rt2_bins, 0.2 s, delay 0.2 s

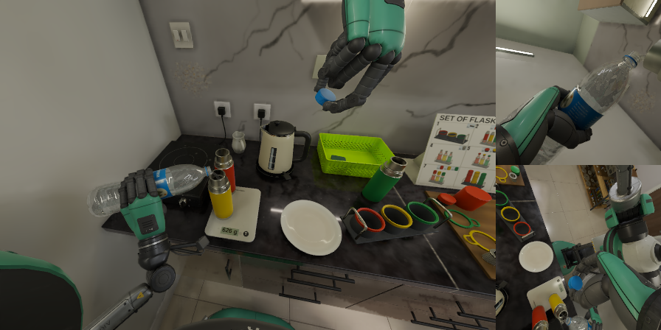R 388 -65 458, 27 33 -91, -79 -47 -40, 23, tips 15 27 124, 24 65 125, 6 66 125, -10 43 56, -22 42 51. L 347 317 226, 83 56 0, -5 7 -100, 44, tips 21 -17 123, 19 -79 125, 3 -74 128, -12 -77 121, -28 -80 109. Base. Head 10 40. Camera 100 15 551, 73 13 -67, 17 -99 -1

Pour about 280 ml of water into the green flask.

0 128 128 128 128 128 128 233 128 128 128 128 128 128 128 128 128 128 128 128 128 128 128 128 128 129 130 129 128 177 128 128 128 128 128 128 128 128 128 128 128 128 128 128 128 128 128 128 128 128
